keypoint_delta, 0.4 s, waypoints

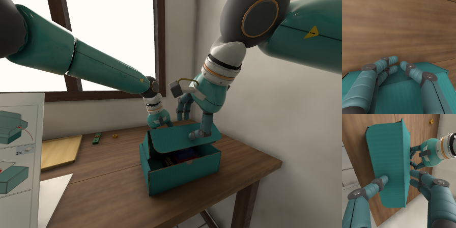R 47 105 297, -24 82 53, -31 -58 76, 46, tips 0 -33 145, 12 31 147, -12 31 147. L -20 226 442, 24 94 24, 90 -31 31, 4, tips 0 11 146, 12 -10 147, -12 -10 147. Base. Head -4 14. Camera 282, 0 24 97, 100 0 0

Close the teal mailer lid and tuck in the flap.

R486516533513511469507521484t500499500i500500500m500499500 L500500500t500501500i500500500m500500500 B500500500
